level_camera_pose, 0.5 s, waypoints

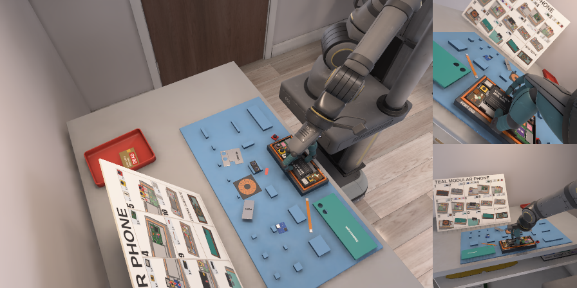R 171 642 391, 6 99 -15, -89 -2 -45, 23, tips 14 14 91, 14 63 92, 5 37 53. Base. Camera 1490, -3 81 59, 100 4 0
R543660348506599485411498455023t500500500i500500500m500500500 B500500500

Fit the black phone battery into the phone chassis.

R543660348506599485410498455025t500499500i500502500
